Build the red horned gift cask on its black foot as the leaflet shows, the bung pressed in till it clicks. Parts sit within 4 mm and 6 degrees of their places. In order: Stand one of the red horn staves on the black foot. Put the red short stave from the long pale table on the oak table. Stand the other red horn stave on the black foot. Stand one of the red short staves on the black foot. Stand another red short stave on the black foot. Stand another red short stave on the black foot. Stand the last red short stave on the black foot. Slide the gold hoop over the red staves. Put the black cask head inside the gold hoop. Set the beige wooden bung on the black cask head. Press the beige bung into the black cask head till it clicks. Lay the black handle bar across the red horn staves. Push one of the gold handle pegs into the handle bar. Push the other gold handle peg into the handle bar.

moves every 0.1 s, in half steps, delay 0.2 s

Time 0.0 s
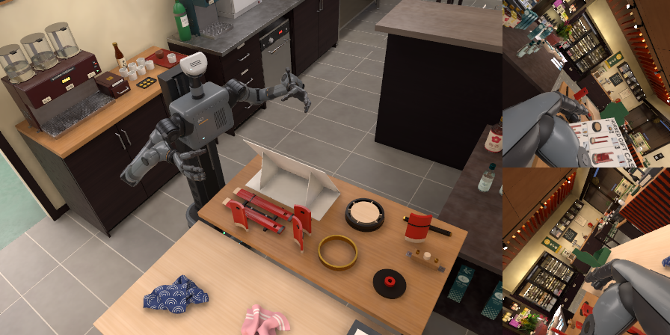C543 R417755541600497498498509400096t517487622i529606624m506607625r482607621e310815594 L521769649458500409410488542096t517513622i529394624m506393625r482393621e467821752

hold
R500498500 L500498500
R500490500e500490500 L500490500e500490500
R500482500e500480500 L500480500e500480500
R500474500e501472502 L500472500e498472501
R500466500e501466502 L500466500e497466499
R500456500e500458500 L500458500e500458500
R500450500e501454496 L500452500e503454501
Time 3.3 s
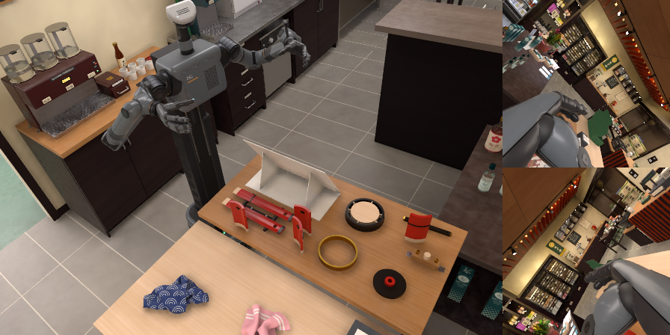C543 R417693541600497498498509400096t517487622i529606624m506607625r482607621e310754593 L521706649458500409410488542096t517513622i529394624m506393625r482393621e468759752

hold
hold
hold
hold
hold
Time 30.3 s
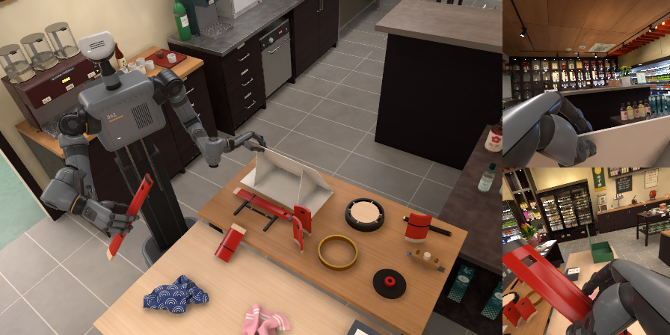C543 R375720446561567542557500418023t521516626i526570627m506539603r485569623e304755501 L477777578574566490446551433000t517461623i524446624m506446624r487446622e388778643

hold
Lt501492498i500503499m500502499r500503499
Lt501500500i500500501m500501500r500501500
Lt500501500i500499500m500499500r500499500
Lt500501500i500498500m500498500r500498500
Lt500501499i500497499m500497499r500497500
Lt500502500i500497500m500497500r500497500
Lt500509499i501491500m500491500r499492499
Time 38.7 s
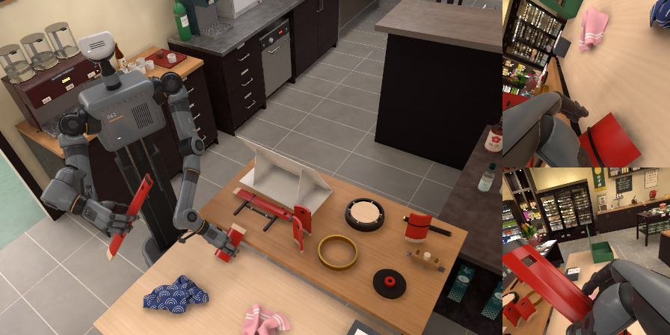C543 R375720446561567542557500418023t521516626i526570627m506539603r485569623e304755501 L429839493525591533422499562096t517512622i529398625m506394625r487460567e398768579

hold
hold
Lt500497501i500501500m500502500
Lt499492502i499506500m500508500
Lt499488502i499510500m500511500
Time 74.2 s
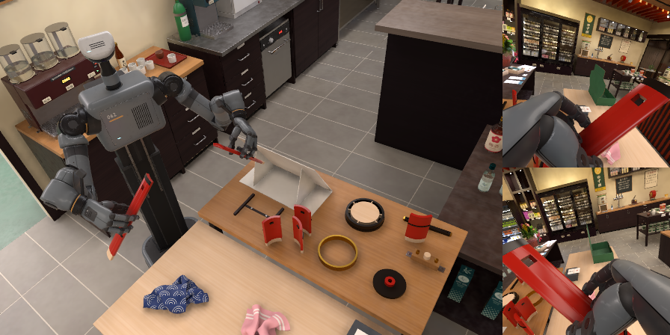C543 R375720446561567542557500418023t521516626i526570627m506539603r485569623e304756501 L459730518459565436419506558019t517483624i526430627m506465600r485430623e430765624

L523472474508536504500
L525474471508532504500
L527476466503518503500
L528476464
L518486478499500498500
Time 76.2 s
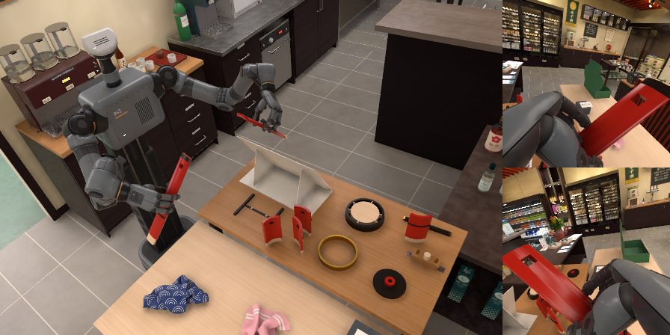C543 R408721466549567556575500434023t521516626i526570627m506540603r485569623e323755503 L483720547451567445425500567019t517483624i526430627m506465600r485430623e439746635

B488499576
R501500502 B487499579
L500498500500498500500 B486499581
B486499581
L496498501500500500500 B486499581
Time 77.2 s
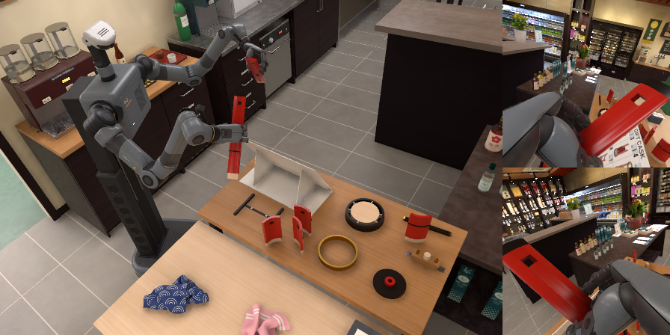C543 R460721545509567574599500487023t521516626i526570627m506540603r485569623e369755527 L477720655491567426401500512019t517483624i526430627m506465600r485430623e391746702

R497498497 B490499561
B491499554
B492499547
L501500496 B493499540
R501500496 B494499533
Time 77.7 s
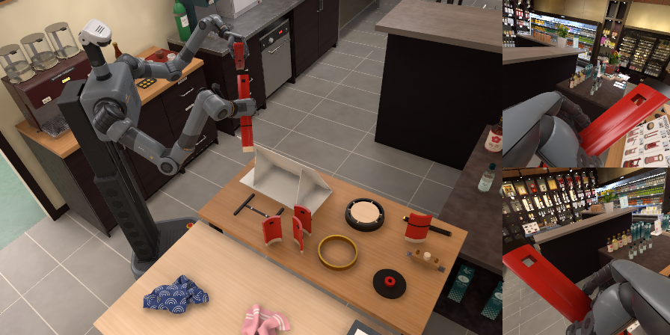C543 R466720582492567574599500511023t521516626i526570627m506540603r485569623e383755544 L456720693508567426401500489019t517483624i526430627m506465600r485430623e361746719

L501498496 B496499525
R499500496 L501498497 B497500516
R501500496 L503500497 B499500509
B502500506
B509500511
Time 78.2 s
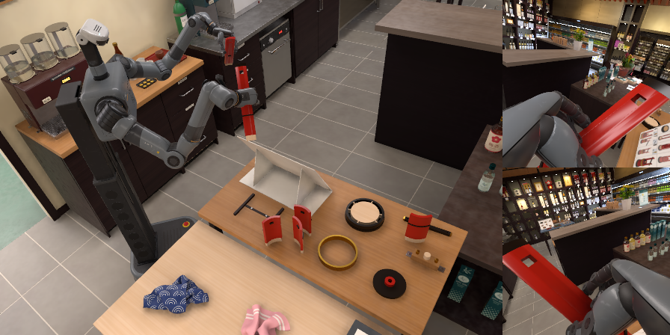C543 R466720598484567573598500521023t521516626i526570627m506540603r485569623e388755553 L445720707516567427402500479019t517483624i526430627m506465600r485430623e345746724

L502500499 B518500522
L504502505 B527500535
R507504510 B535501546
L505506511 B543502555
B549503562
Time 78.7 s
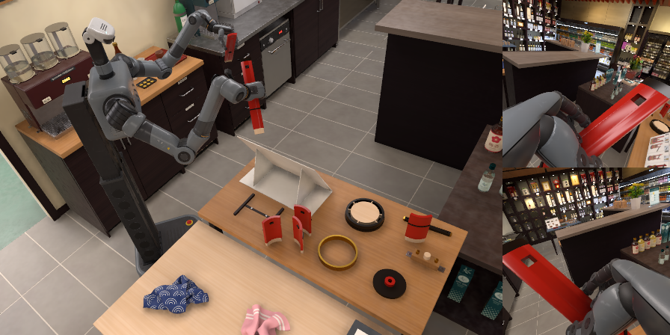C543 R475720611479567572596500528023t521516626i526570627m506540603r485569623e398756560 L447719718521567429404500472019t517483624i526430627m506465600r485430623e346746728

B554503567
R501500504 L499500503 B557504571
B560505574
B561505576
B561505573
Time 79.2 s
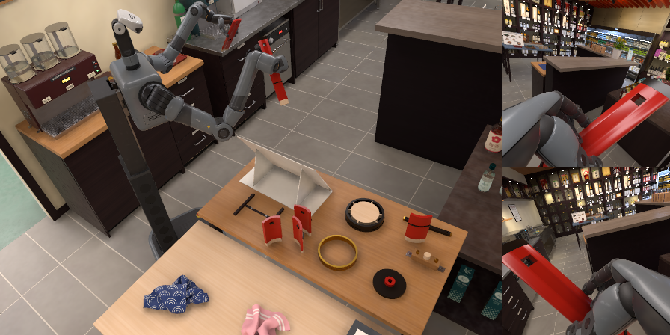C543 R499721663462567564586500550023t521516626i526570627m506540603r485569623e434755592 L445720760538567436414500449019t517483624i526430627m506465600r485430623e345746744

B560505571
B557504567
B553504561
B547503554
B541503547
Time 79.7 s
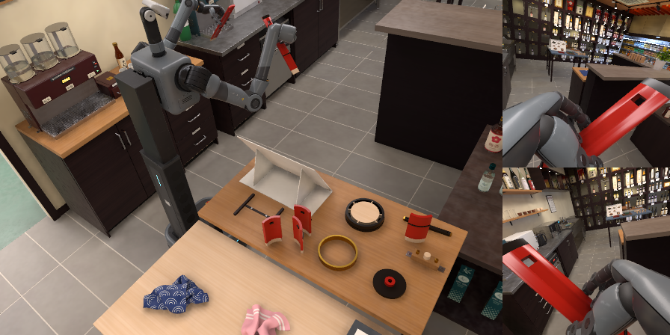C543 R509721727446567551569500572023t521516626i526570627m506540603r485569623e466755641 L430720806554567449431500428019t517483624i526430627m506465600r485430623e338746762

R496496493 L496496495 B533502537
B525502527
L500496492 B516501516
R500496487 B507501507
L501494491 B503501500
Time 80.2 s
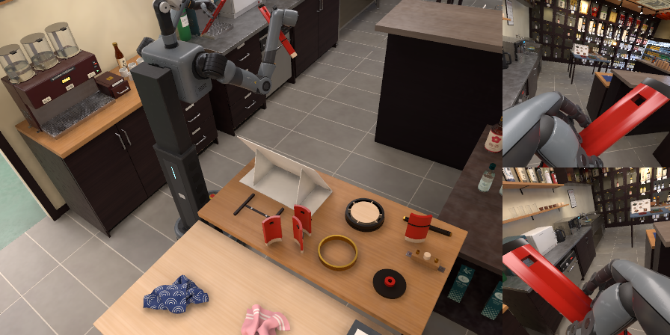C543 R506721764439567542557501582023t521516626i526570627m506540603r485569623e479755675 L417720829561567457443500418019t517483624i526430627m506465600r485430623e332746772

B504501496
R499498498 B509501492
B513501487
B518501482
B522500476
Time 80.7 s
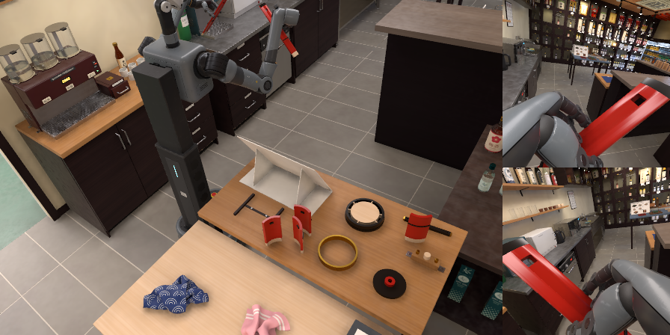C543 R509720763439567543558500582023t521516626i526570627m506540603r485569623e482756678 L420719830561567457442500418019t517483624i526430627m506465600r485430623e334746775

R504500499 L506500498500502500500 B526500470
B529500465
B533499461
B537499456
R504502501 B541498453
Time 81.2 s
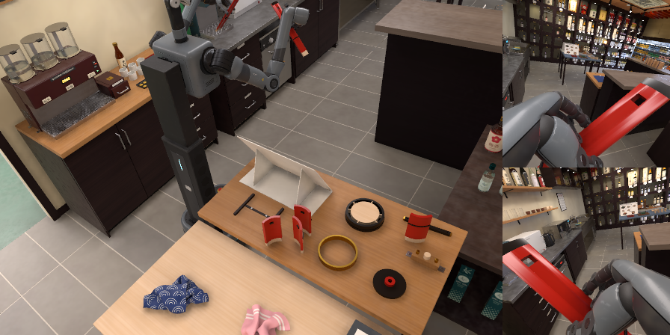C543 R526720764443567548564500577023t521516626i526570627m506540603r485569623e490755681 L443719837557567452435500424019t517483624i526430627m506465600r485430623e350746788

B544498451
B547497448
L503498497 B550497446
B552496444
B555496443
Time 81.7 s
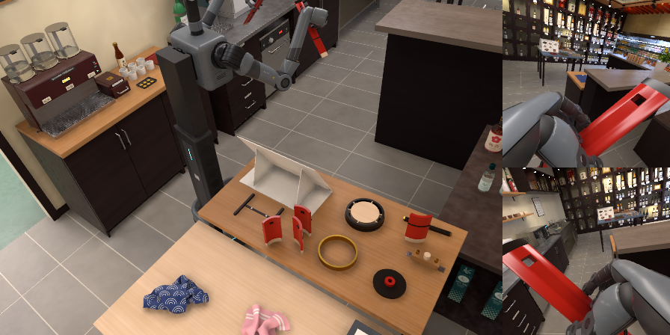C543 R555720756452567557576500565023t521516626i526570627m506540603r485569623e506756680 L486720843548567443423500436019t517483624i526430627m506465600r485430623e385746809

B558496443
B560496442
B561495440
L501500497 B563495439
B565495440
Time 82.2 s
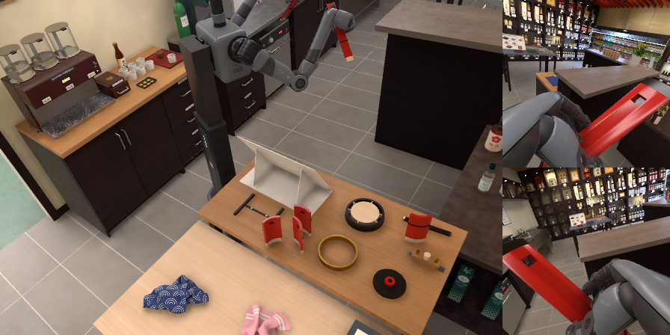C543 R588720741464567565588500548023t521516626i526570627m506540603r485569623e526755676 L537720840536567435412500452019t517483624i526430627m506465600r485430623e436746827

B565495440
B566495438
B566495438
B567495438
B567495438
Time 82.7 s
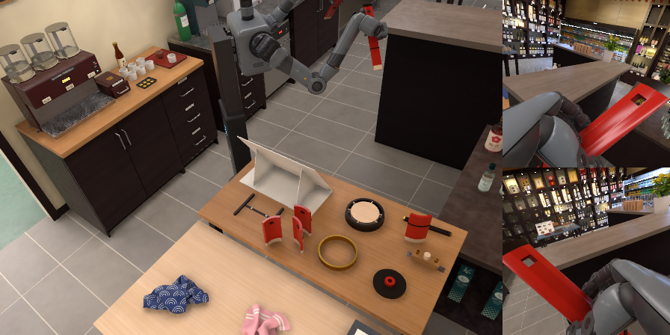C543 R628720711483567572597500523023t521516626i526570627m506540603r485569623e548756666 L605720819517567427403500478019t517483624i526430627m506465600r485430623e498746835

B566495439
B565495439
B565495440
B564496441
B563496443
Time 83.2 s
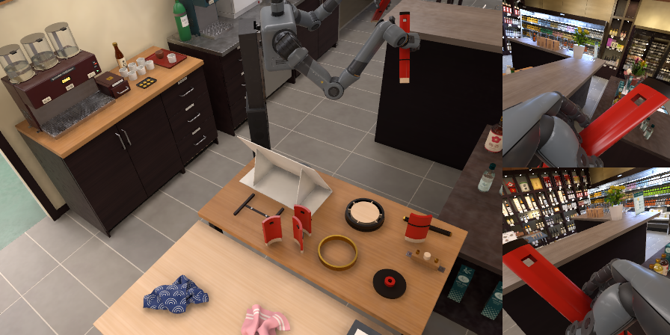C543 R656721674501567574600500498023t521516626i526570627m506540603r485569623e568755650 L662720785498567425400500503019t517483624i526430627m506465600r485430623e562746826

B561496443
B559496445
B557496448
B555497451
B553497453
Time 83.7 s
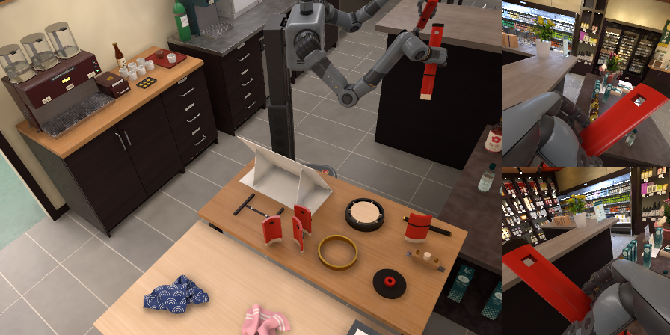C543 R672721639517567572597500477023t521516626i526571627m506540603r485569623e582755632 L701720746482567428403500523019t517483624i526430627m506465600r485430623e618746805

B550497456
B546498459
R496498501 B543498463
B541498465
B537499468
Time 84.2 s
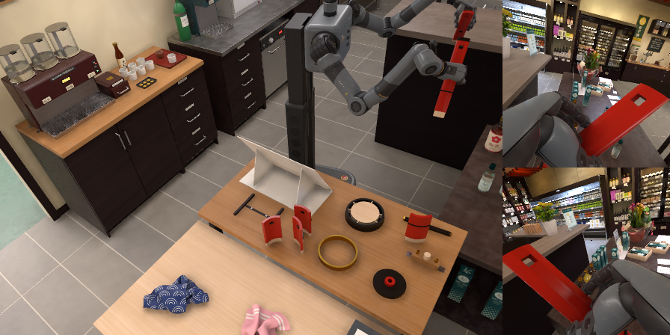C543 R681721600532567567590500457023t521516626i526571627m506540603r485569623e591755614 L731720699468567433410500543019t517483624i526430627m506465600r485430623e659746777

B533499473
B530499476
L497498505 B527499479
Lt500496499m500498500 B522500483
R499498504 L497498505t500493499m500496500 B518500487
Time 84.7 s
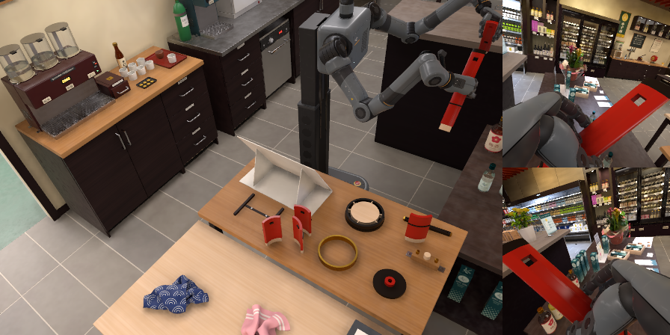C543 R682721576540567562584500446023t521516626i526571627m506540603r485569623e594756601 L745720667459567438416500555019t517483624i526430627m506465600r485430623e684746753

Lt500490499m500495501 B514500489
R497496505 Lt500485499m500495503 B510500491
Lt500482499m500497504 B506500494
Lm500499504 B503500496
B502500493
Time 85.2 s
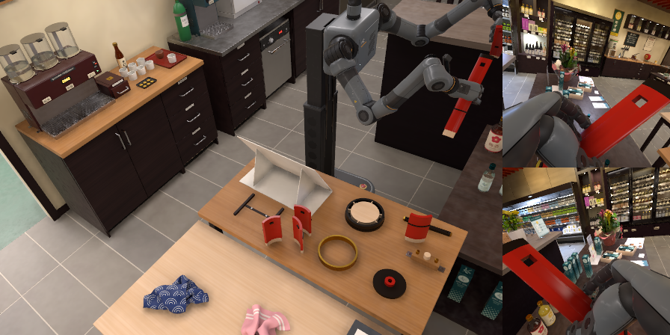C543 R683721567543567561581500442023t521516626i526571627m506540603r485569623e597756595 L750720655456567440419500559022t517485624i525432626m506461600r486432623e695746742

B504500487
Rt498505497m500496496 Lt500492498m500504498 B508500479
R500502494t499506496m500493494 L500500494t500490497m500506496 B512500472
Rt499507496m500493494 Lt500487497m500507496 B515500467
R500502494t500514496m500494495 Lt500482496m500505496 B517499462
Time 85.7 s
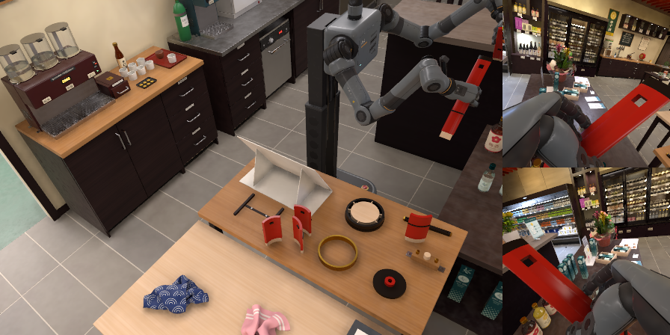C543 R678720562546567558579500438023t520514625i525569627m506538601r486568623e595756593 L749719647454567441422500562022t517486624i525432626m506463601r486432623e698746736

Rt501519497m500498499r501494499 Lt501478496m500501499 B520499456
R496498501t501521498m500503503 Lt500477497m500496503 B523499450
L497498499 B526499446
B528499440
R499502496t498504501m500504503 Lt501496500m500494504 B530498434
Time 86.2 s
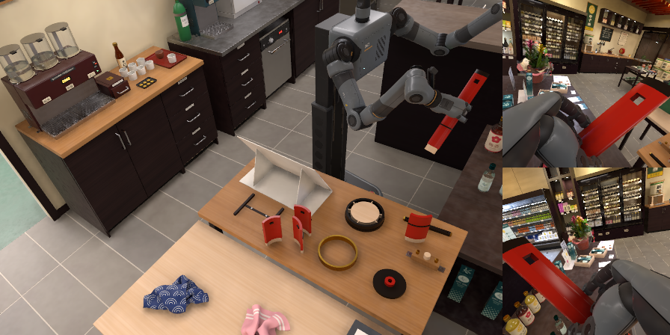C543 R661720539556567549566500425018t521517623i526570627m506533598r486568623e585755586 L746720611444567451434500575018t516482623i526430627m506467598r485430623e711746710

Rt498506501m500506505 Lt501495500m500493505 B531498429
Rt499510501m500507506 L495498497m500493505 B533498426
R494498500m500507506 Lt500490500m500494505 B534497424
Rt500515500m500505504 Lt500486500m500497504 B535497420
Rt500518499m500501502 L497500499t500483499m500501502 B536497420
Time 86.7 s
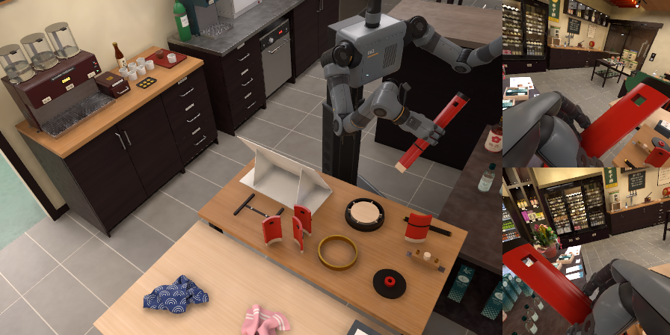C543 R628721512567567533544500410023t520514625i525568627m506539602r486567623e568756578 L729720558433567467456500590023t517486624i525432627m506461601r486432623e721746665

B536497421
Lt500492498m500504497 B536497419
Lt500489496m500507493 B536497419
Lt499486495m500507492 B536497421
Lt499481495m500506494 B534497423
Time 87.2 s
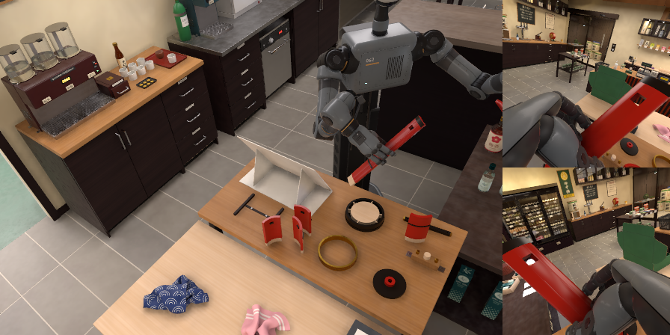C543 R582721493574567510514500401024t520515626i526569627m506540603r486567624e545756575 L692720505426567490487500599023t517486625i525432626m506462602r486432623e718746610

Lt500477495m500502498 B533497425
Lt500478497m500497503 B532497428
B530497433
R501498502 L501498504 B528497438
Lt502496501m500493507 B527498444
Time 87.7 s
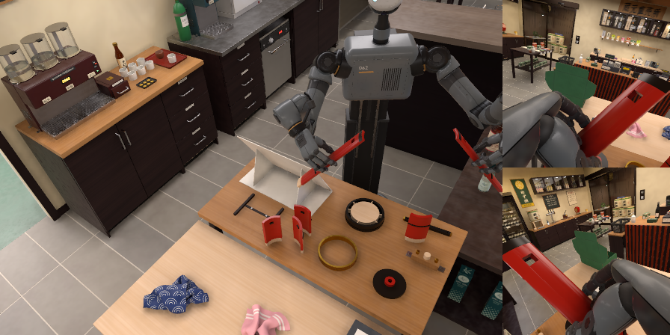C543 R535721490573567488484500401024t520515626i526569627m506540603r486567624e524756579 L644720469427567512517500599017t516482623i526430627m506467596r485430623e699746560

Lt503492501m500492509 B524498450
Lt504488501m500492509 B521498455
Lt502488501m500492508 B518498460
R503498503 Lt500486500m500494507 B516499468
L503498503t498485499m500497504 B513499475
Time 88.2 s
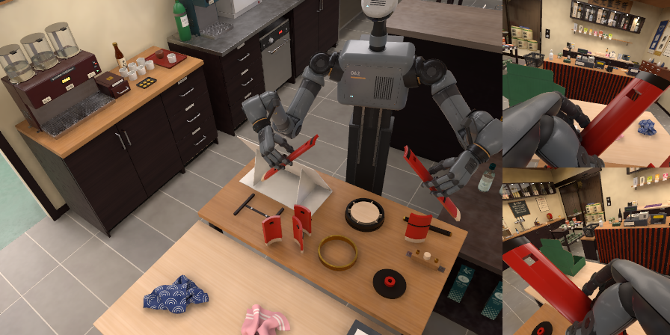C543 R501721496569567473463500407024t520515626i526569627m506540603r486567624e509755586 L603720452431567528537500593022t519484625i526430627m506462602r486431623e676746529

L505498503 B509499480
R504498501 B506499485
L507498502 B503499492
hold
R503498501 L503498503
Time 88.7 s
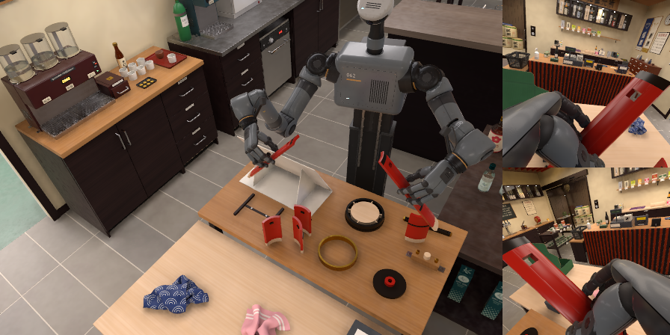C543 R489721500567567467456500410024t520515626i526569627m506540603r486567624e503756589 L587720448433567533545500590023t518484626i526430627m506460604r485431623e664746517

hold
hold
hold
R519508494500510500500 L502500520501502502500 B500500500
R540512487498520501500 L503502543500502506500
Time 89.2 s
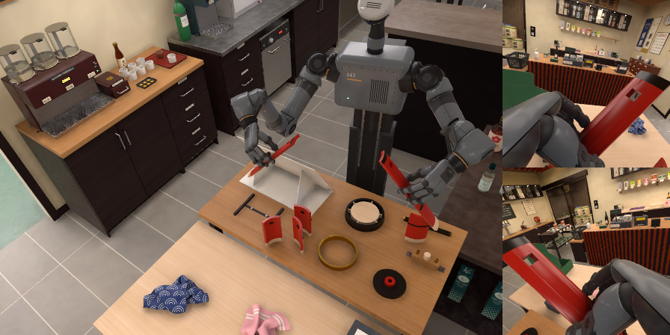C543 R490721500567567467456500410024t520515626i526569627m506540603r486567624e503756589 L588720448433567533544500590023t518484626i526430627m506460604r485431623e664746516

R557506480496520499500 L502512554503506516500
R565498473496518499500 L498524559503510524500
R573502467497516499500 L489538564504510526500
R580510467495514497500 L484550568505510523500
R585522476494512494500e529528518 L484556570505512522500
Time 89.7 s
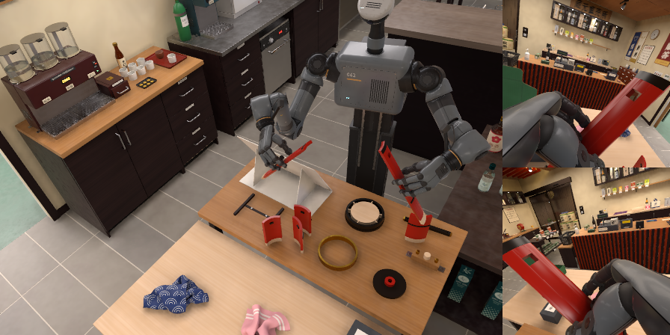C543 R501722495562566457443499418024t520515626i526569627m506540603r486567624e510761590 L588722460428558537548504588023t518484626i526430627m506460604r485431623e666755524

R591532488493510492500e523530533 L489560573505510522500
R590540501493508492500e516532545 L496564575506508519500
R589546510493504492500e524536549 L502566573505508515500
R583554516493502492500e524536557 L509570568506506513500
R578560522495502489500e520532565 L515574562508504512500
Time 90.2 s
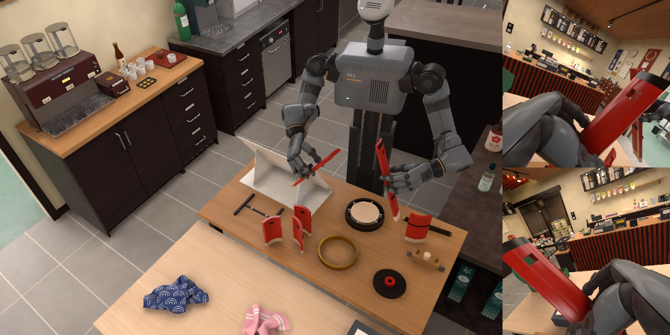C543 R527730489560559446434498425024t520515626i526569627m506540603r486567624e518769595 L585740481420539546554511584023t518484626i526430627m506460604r485431623e666772547

R574564527495500489500e533532571 L524576557507504510500
R569564533495498489500e544532574 L533572552506502506500
R568566537494498487500e537526578 L541568544508500504500
R564568538494498487500e526518582 L545562536508500504500
R561570540494498487500e531512585 L548552525507500502500
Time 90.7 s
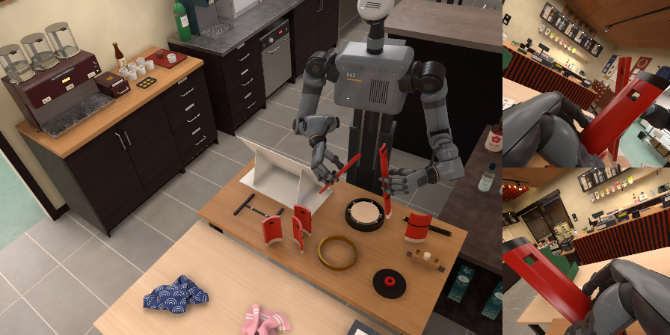C543 R548747496565549442434500425024t520515626i526569627m506540603r486567624e527778613 L591759498418528550554511583023t518484626i526430627m506460604r485431623e668779573

R557572541494496487500 L547542517506500500500
R553570542494496487500 L544524507
R549564541495496485500 L540508502
R541556537495496485500 L525502499
R534552533494496487500
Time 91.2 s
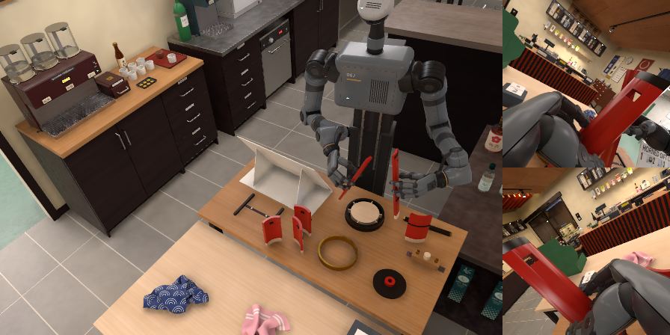C543 R564766507572538441436503424024t520515626i526569627m506540603r486567624e538781636 L604770503417525550554508584023t518484626i526430627m506460604r485431623e671778586

R526546530497496490500
R518536524498498494500 L498500501
R511520513
R506506505
hold
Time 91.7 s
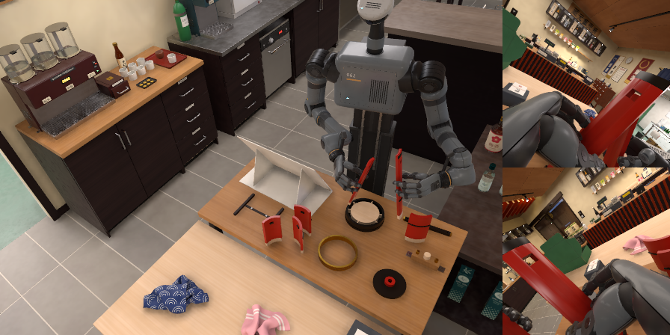C543 R572778515576529442438506422024t520515626i526569627m506540603r486567624e545779650 L606771503417525551554508584023t518484626i526430627m506460604r485431623e672777586

hold
R500508500502498499500
R500518500501496497500
R500520500
R500518500
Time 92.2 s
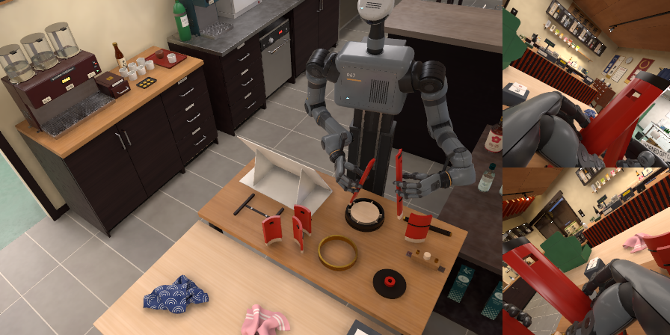C543 R572779515577529443439507421024t520515626i526569627m506540603r486567624e545778651 L606771503417525551554508584023t518484626i526430627m506460604r485431623e672777586

R502516499
R502516499501498502500
R505512496500488500500
R505506494497480499500
R492502509490486495500
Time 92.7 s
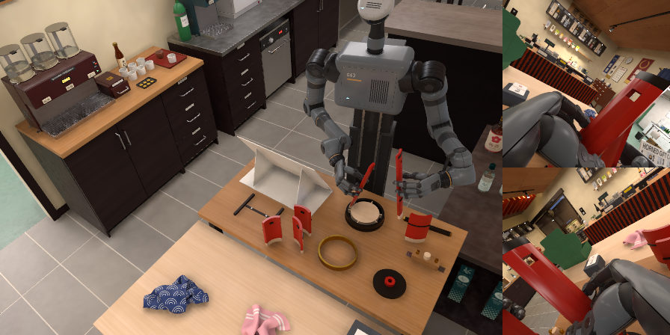C543 R573784515578529445441507420024t520515626i526569627m506540603r486567624e543778651 L606771503417525551554508584023t518484626i526430627m506460604r485431623e672777586

R484500528482496491500
R483498539477500488500 L501498502
R483500541476502489500
R483504539477502488500
R482510537479502488500
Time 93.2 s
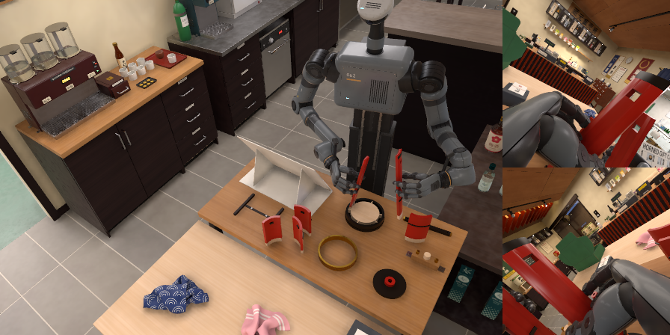C543 R570784520584516448448498415024t521515626i526570627m506540603r486567623e529775653 L606770503417525551554508584023t518484626i526430627m506460604r485431623e672777586

R489512524487504493500
R496512514495508497500
R502506506
hold
hold
